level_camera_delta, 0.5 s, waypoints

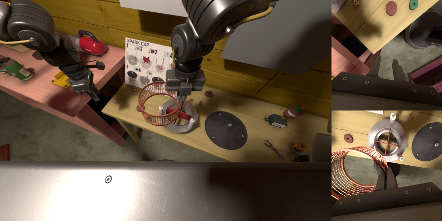R 57 336 256, 0 100 0, 100 0 2, 3. L -327 407 334, 0 100 0, 27 0 -96, 32. Base. Camera 618, 0 85 52, 100 0 0

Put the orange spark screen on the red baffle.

R499499500500500500497 L499500499500500500500 B500500387
